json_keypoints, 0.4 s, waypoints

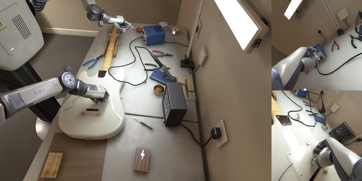R 486 -50 81, 0 -1 -100, 74 67 -1, 18, tips 15 30 125, 24 63 126, 7 63 126, -10 40 66, -22 39 60. L 429 464 139, 32 20 -93, -79 -48 -38, 0, tips 33 -78 94, 29 -110 121, 5 -40 64, -10 -37 59, -22 -37 54. Base. Camera 791 -405 716, -19 58 -79, 95 31 0
{"right": {"points": [486.7, -49.3, 201.0, 472.4, -63.0, 81.2, 500.6, -37.8, 80.9], "thumb": [15.1, 30.4, 124.8], "index": [23.7, 63.2, 125.6], "middle": [6.5, 63.4, 125.8], "ring": [-9.9, 39.7, 65.9], "little": [-21.7, 39.2, 59.7]}, "left": {"points": [391.1, 440.3, 250.1, 421.6, 458.9, 135.1, 437.4, 468.6, 142.6], "thumb": [33.0, -78.1, 94.5], "index": [29.2, -110.4, 121.0], "middle": [5.3, -40.4, 64.0], "ring": [-10.0, -37.3, 59.0], "little": [-21.9, -37.2, 54.0]}, "base": [0.0, 0.0, 0.000]}

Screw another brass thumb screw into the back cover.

{"right": {"points": [488.7, -50.5, 201.6, 481.8, -67.8, 81.6, 496.6, -33.1, 81.6], "thumb": [15.3, 30.5, 124.8], "index": [23.8, 64.0, 125.7], "middle": [6.6, 63.3, 125.8], "ring": [-10.0, 39.7, 65.4], "little": [-21.3, 39.3, 59.1]}, "left": {"points": [391.2, 440.9, 249.2, 421.6, 459.5, 134.2, 437.4, 469.2, 141.7], "thumb": [33.2, -78.3, 94.8], "index": [29.1, -110.7, 120.7], "middle": [5.3, -40.4, 63.9], "ring": [-10.1, -37.4, 58.8], "little": [-21.7, -37.0, 54.4]}, "base": [0.0, -0.1, 0.000]}
